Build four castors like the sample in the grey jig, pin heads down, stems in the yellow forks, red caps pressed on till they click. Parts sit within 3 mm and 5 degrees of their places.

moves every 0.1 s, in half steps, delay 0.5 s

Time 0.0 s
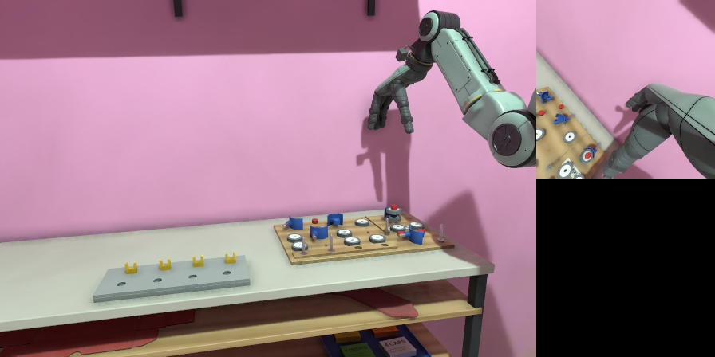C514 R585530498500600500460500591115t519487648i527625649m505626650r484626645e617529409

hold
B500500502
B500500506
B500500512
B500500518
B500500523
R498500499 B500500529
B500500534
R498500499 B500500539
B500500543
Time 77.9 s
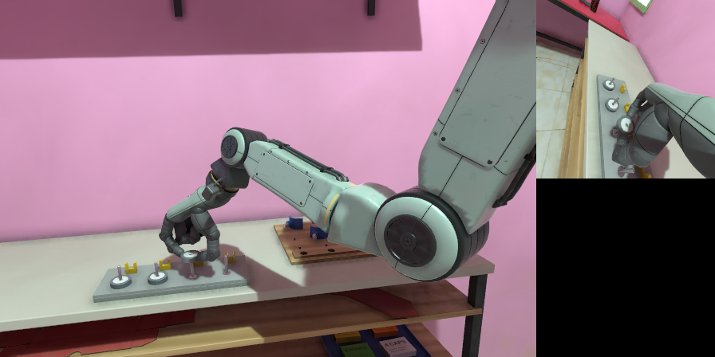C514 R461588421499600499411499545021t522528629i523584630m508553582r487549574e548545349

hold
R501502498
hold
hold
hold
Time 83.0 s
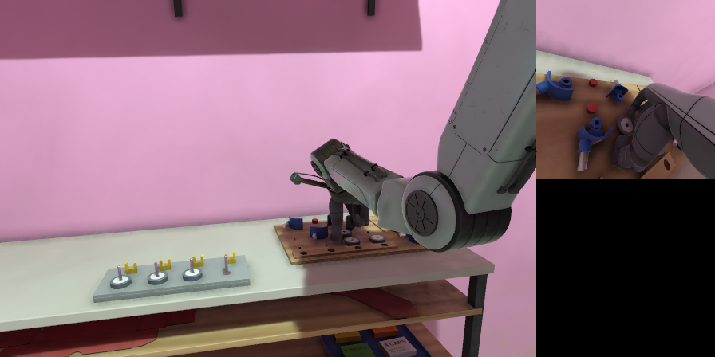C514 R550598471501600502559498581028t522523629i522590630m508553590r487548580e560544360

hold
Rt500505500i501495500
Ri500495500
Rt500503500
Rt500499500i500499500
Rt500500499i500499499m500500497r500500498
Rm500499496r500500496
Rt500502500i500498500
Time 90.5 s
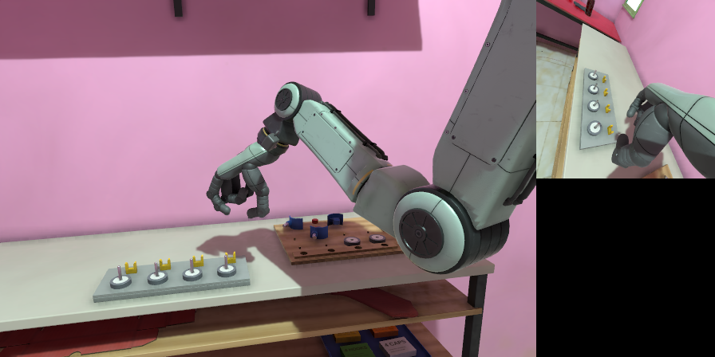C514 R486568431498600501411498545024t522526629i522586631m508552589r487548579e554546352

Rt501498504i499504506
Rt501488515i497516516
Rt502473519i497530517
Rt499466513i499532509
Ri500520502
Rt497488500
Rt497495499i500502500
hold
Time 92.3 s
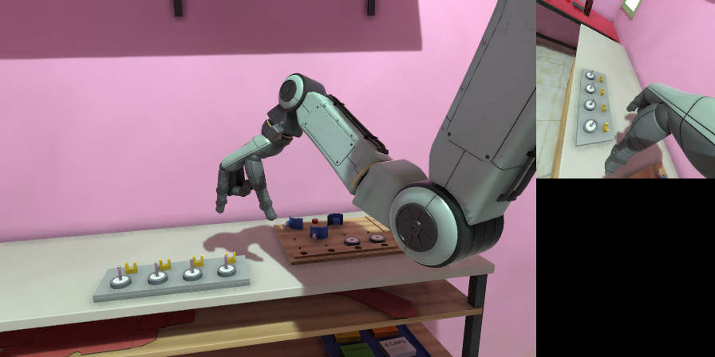C514 R491563435498600501412498547067t520496649i520613652m508552589r487548579e555544357

R590500584501532498500t500510500i500490500
R589502585501532498500t500511500i500489500
R589504585501530498500t500510500i500489500
R588520583503528497500t500510500i500495500
R580542575503524497500t500503500i500496500
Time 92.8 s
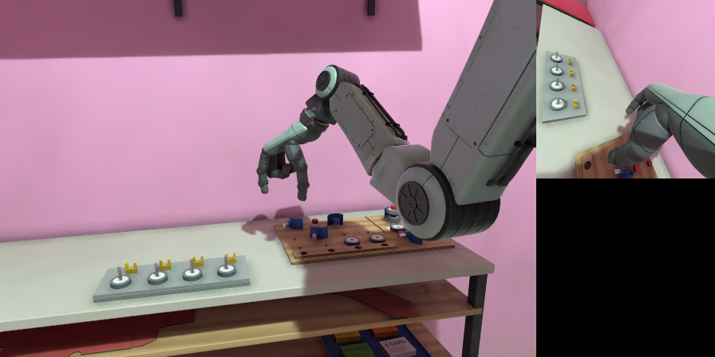C514 R512561455498600500422499563055t520505649i520606650m508552589r487548579e560541366

R560568555502518499500t500503500
R538582537502512499500t500502500i500496500
R518574517502506499500t501516497i502483497m500500498r500500498
R505554505t500502500i500499500m500500501r500500501
R498534499m500500501
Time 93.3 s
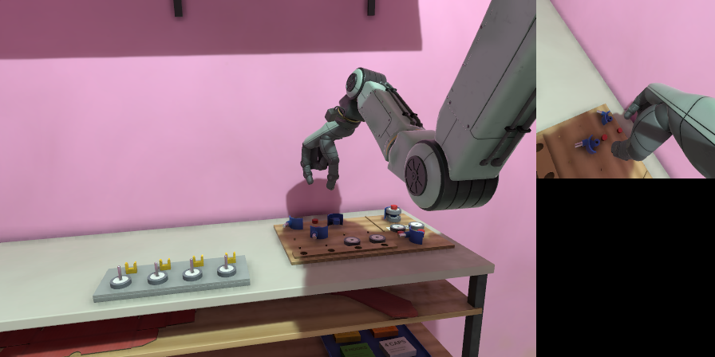C514 R539564481499600499445500584031t520521649i520591650m508552589r487548579e567535379

R499518498
R498508499
hold
R500500500
hold
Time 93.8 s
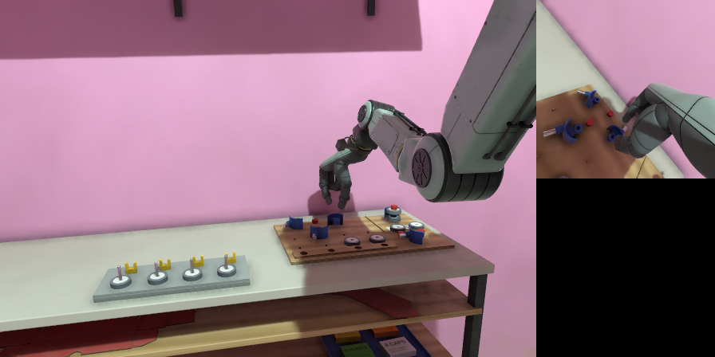C514 R546581488500600499452500587019t520529648i521582649m508552589r487548579e569534379

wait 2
R500512500
R502524501
R502530501
R500530500
R500524500
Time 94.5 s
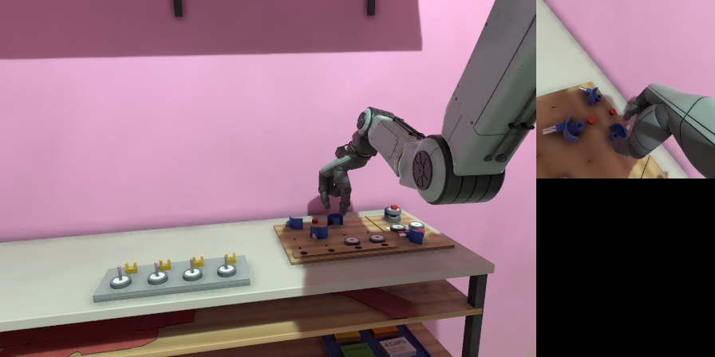C514 R546583488500600500452500587026t519525649i520587650m508552590r487548580e569535378

R501514498
hold
R500502500
hold
hold
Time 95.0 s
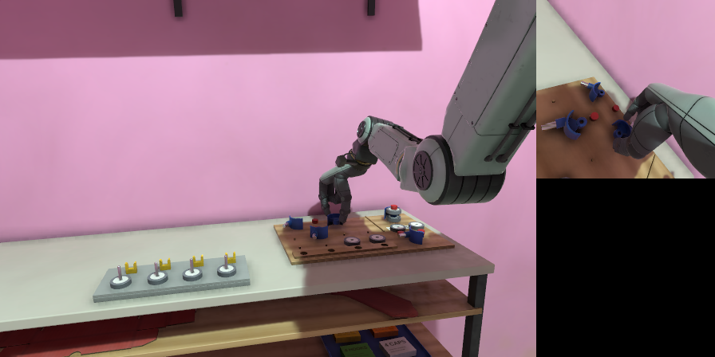C514 R547589488500600500451500587026t519525649i520587650m508552590r487548580e569535378

Rt500503500i500499500
Rt500506500i500495500
hold
Rt500505500i500495500
Rt500504500i500495500
Rt500504500i500495500
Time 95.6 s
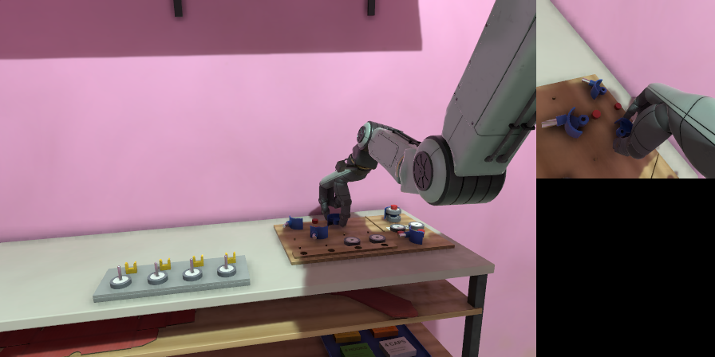C514 R547591488500600500452500587025t519525649i520587650m508552590r487548580e569535378

Rt500502499i500498499r500500499
Rt500506498i501494498m500500497r500500497
R500498500m500499496r500500496
R500486500i501494499
R497470497t501506499m500500496r500500496
R483448485m500500496
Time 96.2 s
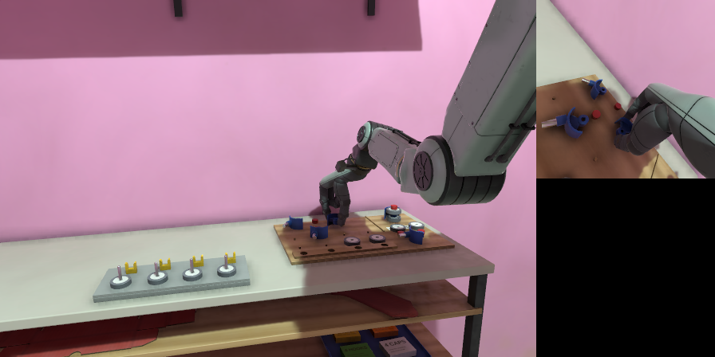C514 R547591488500600500452500587016t520531649i520582650m508552590r487549580e569535378

R467434469m500500496r500500497
R442442445m500500496r500500497
R418462425
R404480415498498499500m500501497r500501497
R403494412
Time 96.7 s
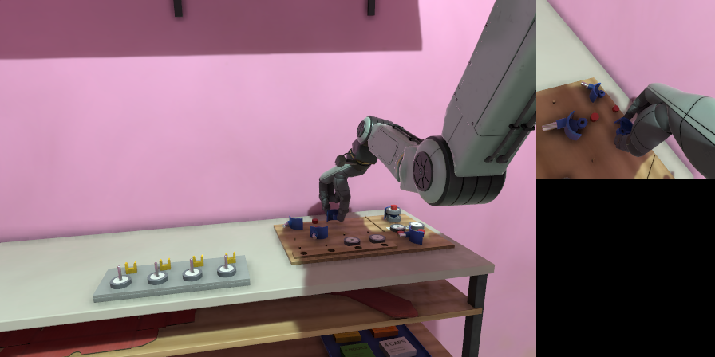C514 R545585487500600500452500587015t520532648i520581650m508552584r487549574e569536377

R405500413
R403502412m500501499r499502499
R404500415
R405500413
R405500413
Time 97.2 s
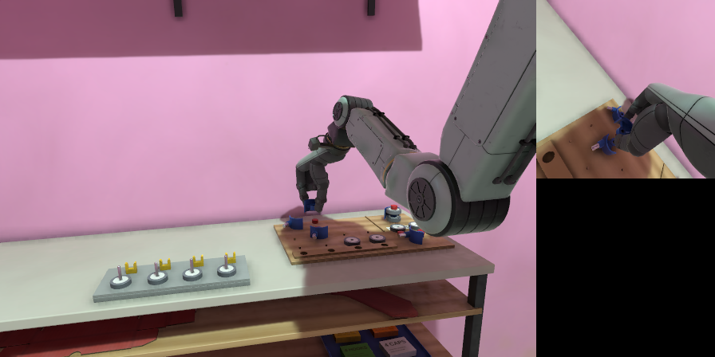C514 R527575470500600501451500587015t520532648i520581650m508552579r487549570e563541366

R406502415
R410506418
R418508427
R438514444
R460518463
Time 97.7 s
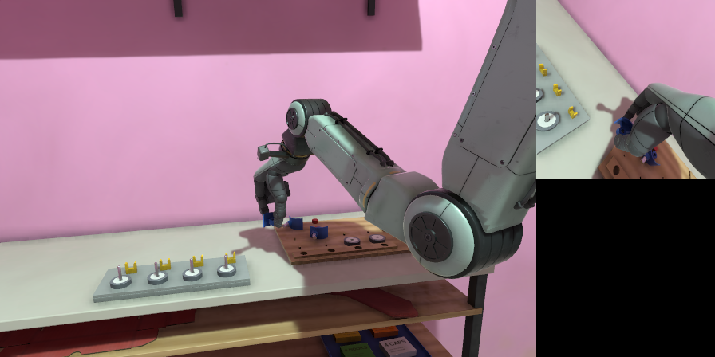C514 R500575446501600500451500587016t520532648i520581650m508554578r486551569e557547351

R480518480
R493514494
R498508499
hold
R500500500
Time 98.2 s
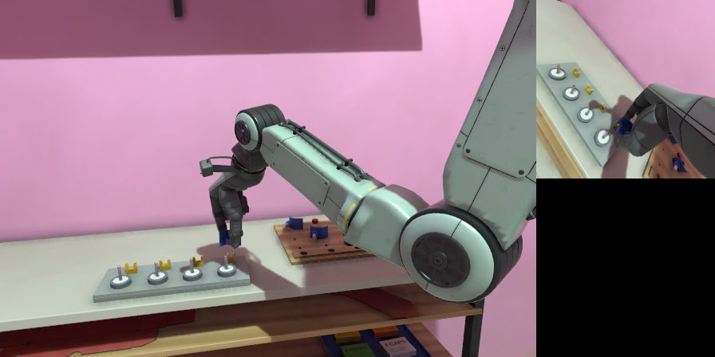C514 R478578426501600500451500587016t520532648i520581650m508554578r486551569e553548342

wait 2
R501506498505500495500
R499510496508500492500
R499514498506500493500
R498518499
R500526500
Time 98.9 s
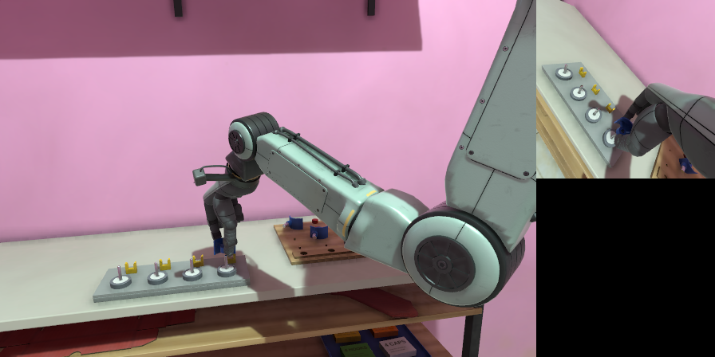C514 R477580425500600500451500587016t520532648i520581650m508554578r486551569e553548341

R500532500
R502528499
R501518498
hold
hold
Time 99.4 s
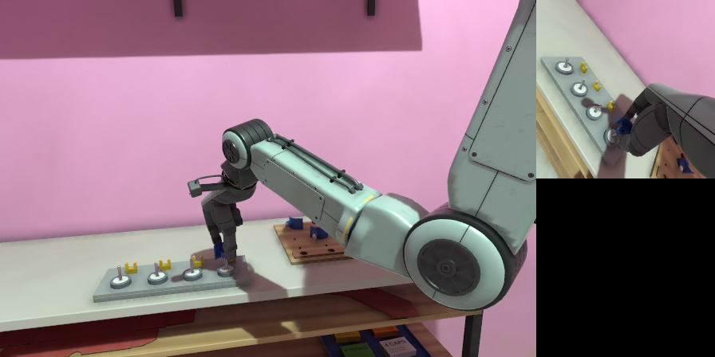C514 R477584425505600504451499587016t520532648i520581650m508554578r486551569e553549340

hold
Rt500504499i500495499
R500500500t500501500i500498500
Rt500499500i500501500
hold
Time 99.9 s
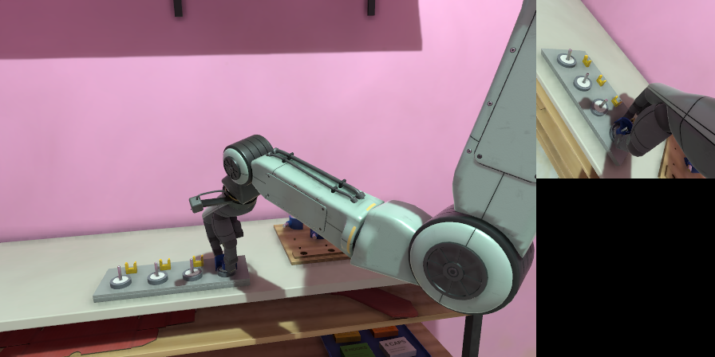C514 R477589424505600504451499587016t520532648i520581650m508554578r486551569e554549339

Rt500499500i500501500
Rt500499500i500501500
Rt500496500i500503500
Rt500493500i500505500m500499503r500499503
Rt500492500m500499507r500499506
Rt500495500m500499508r501498508
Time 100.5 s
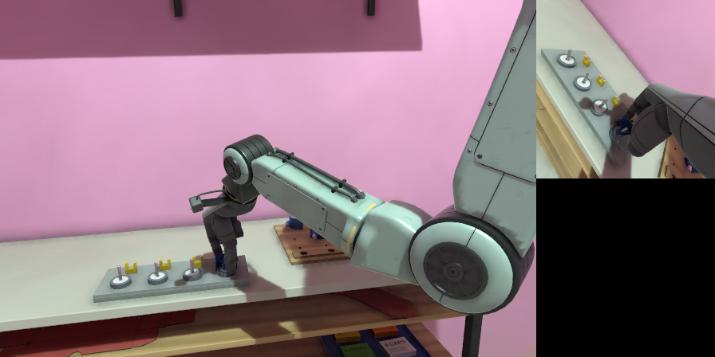C514 R477589424505600504451499587018t520531648i520583650m508554578r486551569e554549339

R500498500t500499500m500500507
R502488501i499500500m500500505r500499504
R505474503500502500500t500501500r500499503
R517462515500506500500
R534456530500514500500
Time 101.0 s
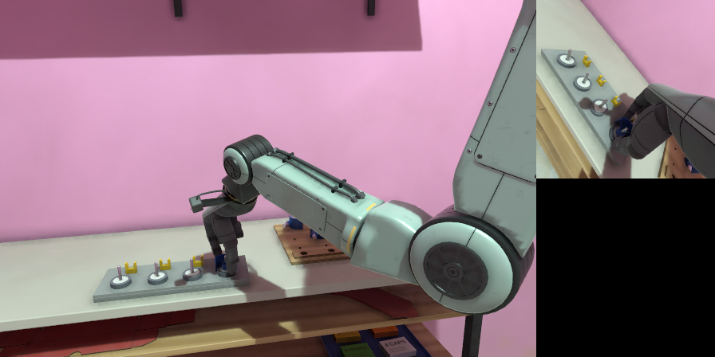C514 R477589424505600504451499587027t519524648i520588650m508552583r486550573e554549339

R550462544499532502500
R562476554499548502500
R564488556498556501500
R564494556498560499500
R560498553500562500500
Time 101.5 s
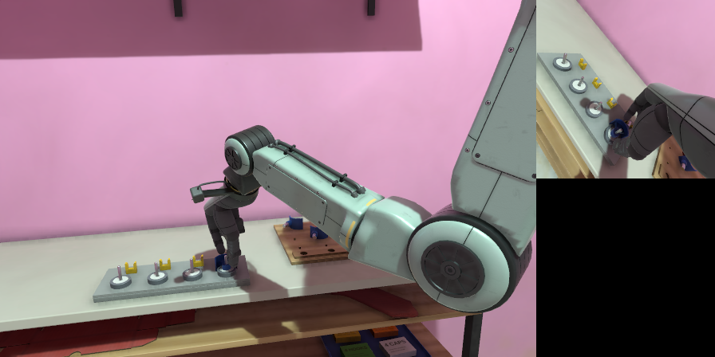C514 R480583427504600504454498589027t519524648i519588650m508552589r487548580e553549341

R557500550500562500500
R556500548500560500500
R556500548500560500500
R556502548502560501500
R558500548502562501500
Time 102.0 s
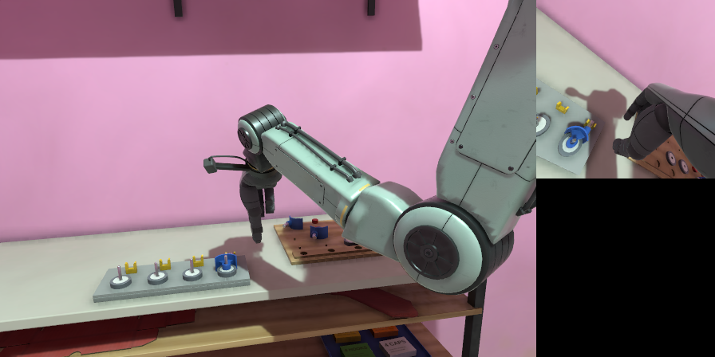C514 R497578441503600501501499600027t519524648i519588650m508552589r487548580e551546348

R559500551502562501500
R562502554502560501500
R561506551500552500500
R556508548500544500500
R544512536500530500500
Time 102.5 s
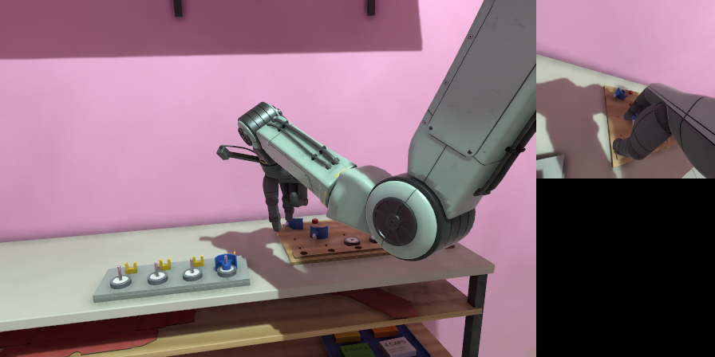C514 R512578455501600499556500583027t519524648i519588650m508552589r487548580e545541360

R531516525502516499500
R515516512502508499500
R505510503
R500506500
R500504500
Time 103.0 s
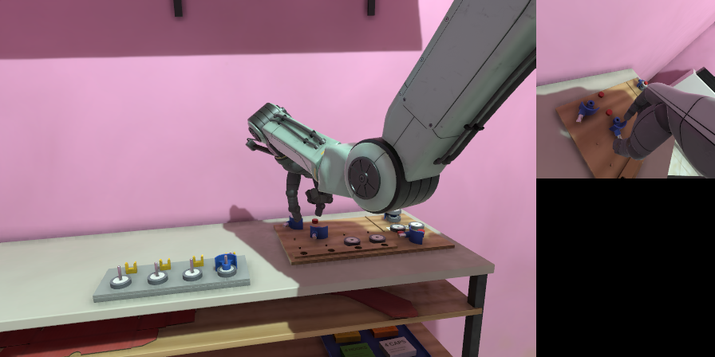C514 R528580469499600499589501546027t519524648i519588650m508552589r487548580e543532376

hold
hold
R498512499500498500500
R498524499500496500500
R501530498
